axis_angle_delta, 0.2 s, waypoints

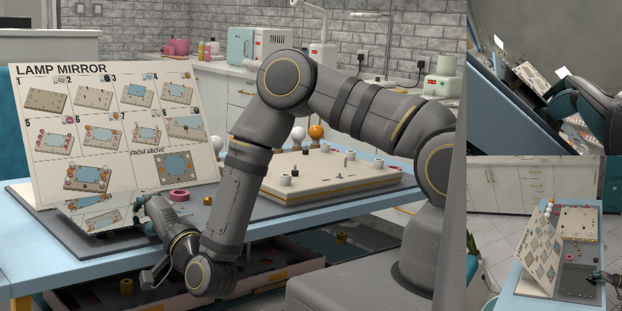R 534 225 875, 93 3 -36, 36 1 93, 4, tips 13 27 104, 13 51 106, 5 37 63. Base. Camera -365 647 1234, 80 -55 -24, -56 -83 4

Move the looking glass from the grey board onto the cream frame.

position: 0.0 0.0 0.0; rotation: 0.00 0.60 0.80 0.1; gripper: 0.0; thumb: -0.1 0.5 0.0; index: 0.0 -0.5 0.0; middle: 0.0 0.0 0.1
base: 0.0 0.1 0.0
